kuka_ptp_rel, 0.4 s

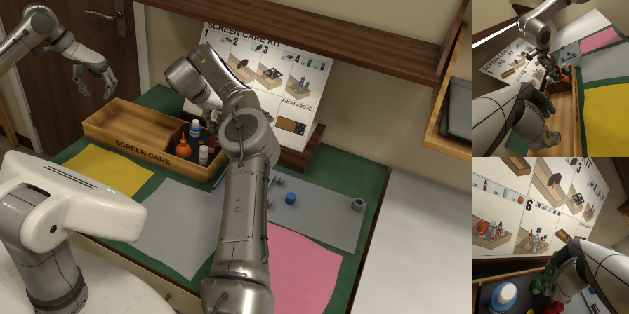R joints 111 10 -94 39 -99 92 -87, 742 77 108, 2 -2 -100, 70 -71 3, 14, tips 16 35 134, 26 67 135, 6 63 135, -11 46 61. L joints 58 76 -21 93 110 -90 -25, 621 411 190, -1 0 -100, -50 86 0, 35, tips 14 -25 134, 25 -76 135, 7 -76 135, -11 -43 71. Torso joints 499. Base. Camera -114 -281 800, 72 24 -65, 39 -92 9

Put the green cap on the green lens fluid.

R: PTP_REL {A1 -0.17, A2 -0.20, A3 -0.06, A4 -0.26, A5 -0.06, A6 -0.15, A7 -0.04}
R: GRIP(0.0)
L: GRIP(35.1)
